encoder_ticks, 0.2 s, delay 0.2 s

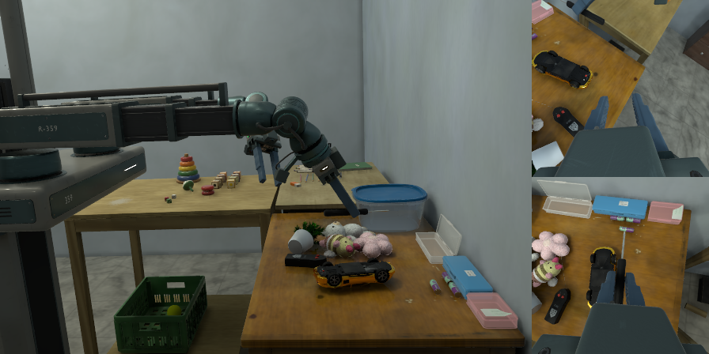R joints 7 90 103 18 -62 -17, 757 -194 956, 49 21 -84, 13 -98 -17, 14. L joints -4 42 47 45 -78 -49, 575 -35 991, 15 -70 -69, -78 -51 35, 34. Torso joints 668. Camera 673 -1139 1227, -9 97 -20, 99 8 -6
2131,90,103,2254,1339,1859,14,1998,42,47,2558,1160,1487,34,668

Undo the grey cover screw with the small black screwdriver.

2131,92,105,2271,1329,2045,0,1993,56,62,2544,1176,1378,34,668
